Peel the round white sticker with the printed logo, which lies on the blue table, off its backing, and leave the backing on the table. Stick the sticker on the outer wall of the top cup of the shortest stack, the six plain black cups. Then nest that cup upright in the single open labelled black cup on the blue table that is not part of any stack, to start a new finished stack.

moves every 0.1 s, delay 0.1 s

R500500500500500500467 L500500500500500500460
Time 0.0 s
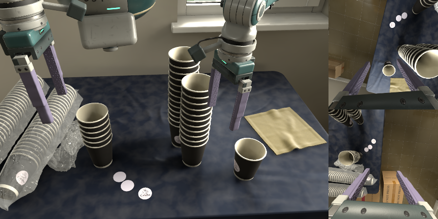C539 R448571348507600494504493400080e403531384 L530594368496600496460502592080e560532418

R505509503500500498500 L495499499500502502460
R513523507501499494500e494510500 L487498496500504504460
R522537512502498491500e491519501 L478497494500507507460
R527545515503497488500 L472496492500509509460
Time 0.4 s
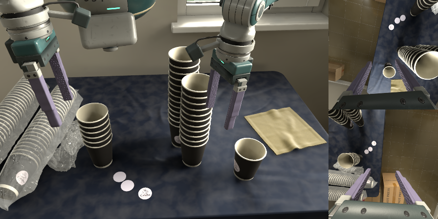C539 R452577350511599495505494400069e402533384 L527594367493600496463501593065e560532418

R530550517503497487500 L469495491500511510467
R530550517503497487500 L468494491499511510500
R530550516502498487500 L467494491499511510500
R530549517502498487500 L467494491500511511500
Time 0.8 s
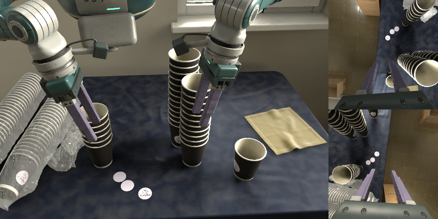C539 R463595356527596499508497400047e400544386 L515592363480598498477497597029e556533413

R529549516502498487500 L468495491500511511500
R529549516502497487500 L468494491500510511500
R529549516502497486500 L469494492499510510500
R528547516502497487500 L471494493499509509500
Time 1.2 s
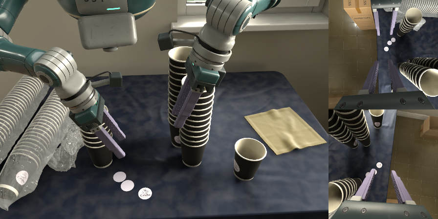C539 R474615363543590504511499401047e401558389 L503589360466594502491495599028e552534407

R526543514502498489500 L475496493499508508500
R522537512502499490500 L479496494500507507500
R515525507501499493500 L486498496500505505500
R507512504 L493498498
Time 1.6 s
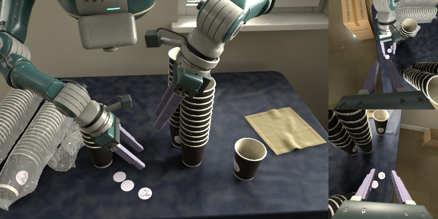C539 R483630368556583508513501401047e406568395 L493588357457590506503495600028e547536403

hold
hold
L500500500
R500501499 L500501500
R500505499e500506501 L500505500e500502500
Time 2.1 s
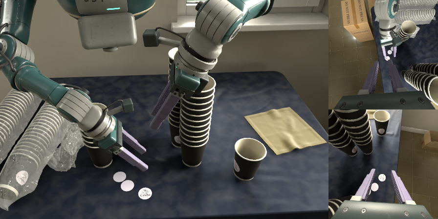C539 R484632369557582508514500401047e407570396 L492587357456589506504495600028e546536402

R500513500e500514501 L500513500e500511500
R499522501e500522501 L500522500e500520500
R499528500e501525501 L500528501e500526500
R500529500e501526501 L500529500e500526500
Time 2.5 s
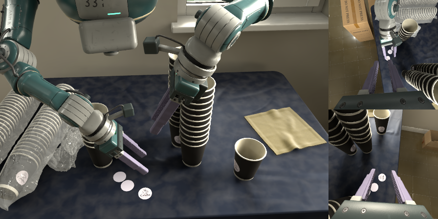C539 R484637369557582508514500401047e407575397 L492592357456589506504495600028e546540402

R501527500e501525501 L500527500e500525500
R500524500e500524500 L500524500e500524500
R500523499e499523500 L500523500e500524500
R500519500e497522499 L500518500e500522500
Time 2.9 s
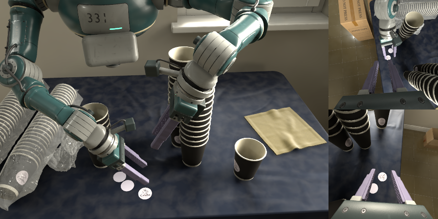C539 R484647369557582508514500401047e408585397 L492603357456589506504495600028e546550402

R500511500e497515499 L500511500e500514500
hold
hold
hold
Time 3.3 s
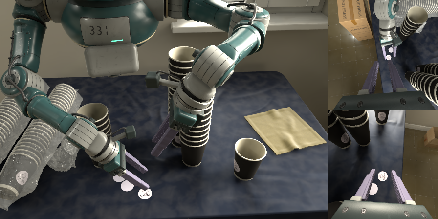C539 R484652369557582508514500401047e407591396 L492608357456589506504496600028e546555402

hold
hold
R500513500500501500500
R500525499
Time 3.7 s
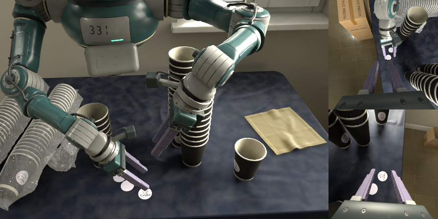C539 R484652369557582508514500401047e407591396 L492608357456589506504495600028e546555402

R500530500500501500500
R500524499
R500519499
R500514500
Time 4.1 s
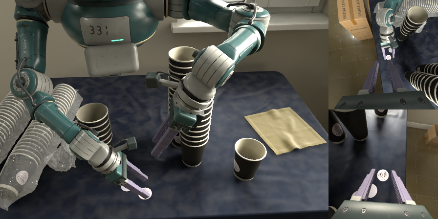C539 R484663369557582508513500401047e411594399 L492608357456589506504495600028e546555402

R500508500
R499504500
hold
R500500500
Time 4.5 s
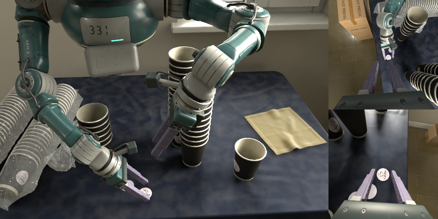C539 R484666369557582507513500401047e413595400 L492608357456589506504495600028e546555402

hold
R500501499
R500504499
R501505499
R501505500
R500504500
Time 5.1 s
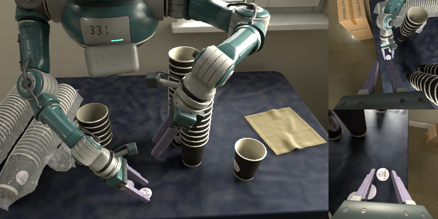C539 R484667368557582507513500401047e415595400 L492608357456589506504495600028e546555402

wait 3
R499501500
hold
hold
R499501500500500500497
hold
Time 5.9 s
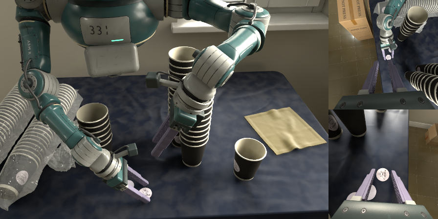C539 R485667368557582507513500401047e415595400 L492608357456589506504495600028e546555402

hold
hold
R500501500500500501497
hold
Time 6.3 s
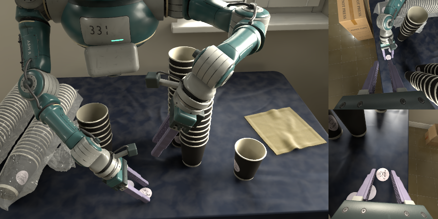C539 R484667368557582507513500401044e415595400 L492608357456589506504495600028e546555402

R500501500500500500497
hold
R500501501500500500497
hold
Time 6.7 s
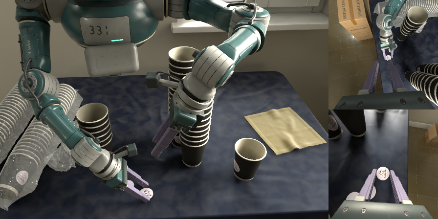C539 R484667368557582507513500401039e415595400 L492608357456589506504495600028e546555402

hold
hold
R500501501500500501497
hold
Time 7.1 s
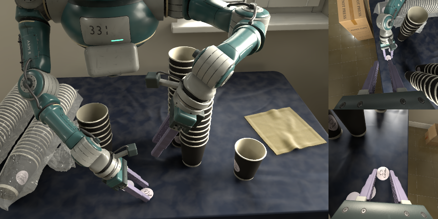C539 R484667368557582507513500401033e415595400 L492608357456589506504495600028e546555402

R500502500500500500500
hold
hold
hold
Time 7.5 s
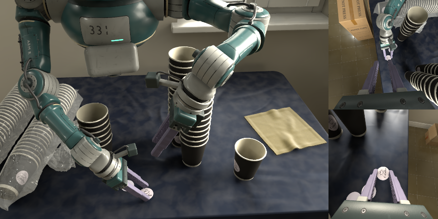C539 R484667368557582507513500401033e415595400 L492608357456589506504495600028e546555402

R500501501500500500513
hold
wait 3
R500501500
hold
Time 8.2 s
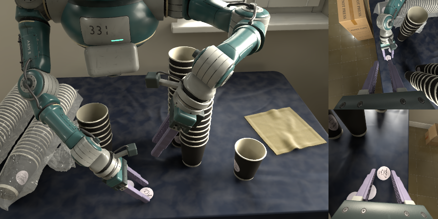C539 R484667368557582507513500401045e415595400 L492608357456589506504495600028e546555402

hold
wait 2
R501499499500501501504
R502498499
R504498499500500500500
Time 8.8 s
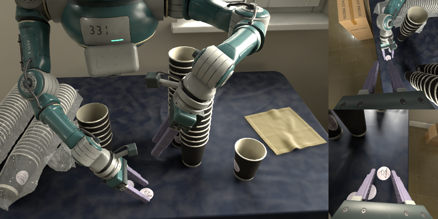C539 R484667368557582507512500401046e415595400 L492608357456589506504495600028e546555402

R505499499
R504501499
R503502500
R501503500
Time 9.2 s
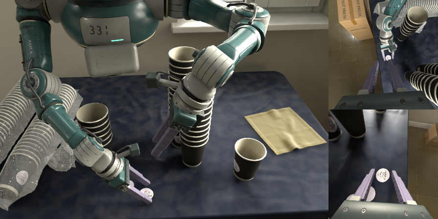C539 R486667368557582507513500401049e417594400 L492608357456589506504495600028e546555402

hold
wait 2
R500501501500500500497
hold
hold
